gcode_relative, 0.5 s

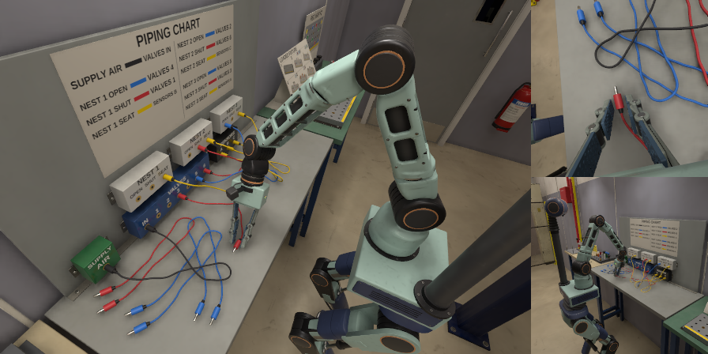R 425 163 25, -3 42 -91, 100 8 0, 25. Base. Camera 204 568 696, 27 -69 -67, -90 -43 8

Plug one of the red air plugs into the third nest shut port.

G91 G1 X-0.4 Y0.7 Z-0.2 A0.0 B0.0 C0.0 S0.0
